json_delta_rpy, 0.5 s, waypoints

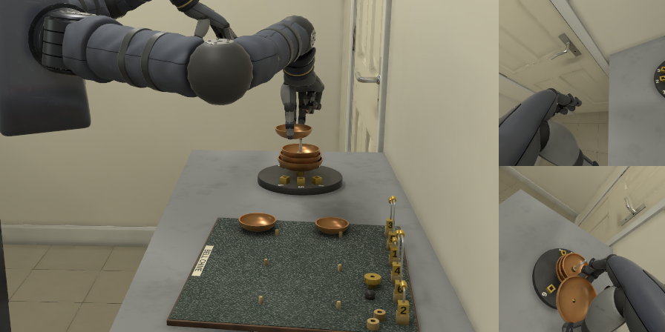R 496 -249 150, 0 0 -100, 65 76 0, 66, tips 15 5 124, 24 86 125, 6 87 125, -10 42 56, -22 41 51. L 484 105 247, 0 0 -100, -100 0 0, 96, tips 15 12 123, 21 -106 124, 4 -106 125, -13 -107 122, -28 -104 102. Base. Camera -248 -1460 491, 45 85 -29, 88 -47 0

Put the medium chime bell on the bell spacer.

{"right": {"position": {"x": 65.3, "y": 77.9, "z": 0.5}, "rotation": {"roll": 0.0, "pitch": -0.3, "yaw": 0.0}, "grip": 0.54, "thumb": {"thumb_x": -0.2, "thumb_y": 12.2, "thumb_z": 0.0}, "index": {"index_x": -0.5, "index_y": -7.0, "index_z": -0.1}, "middle": {"middle_x": -0.2, "middle_y": -5.9, "middle_z": -0.2}, "ring": {"ring_x": -0.5, "ring_y": -0.5, "ring_z": 0.6}, "little": {"little_x": 0.6, "little_y": -0.4, "little_z": 0.3}}, "left": {"position": {"x": -0.1, "y": 0.2, "z": 0.1}}}
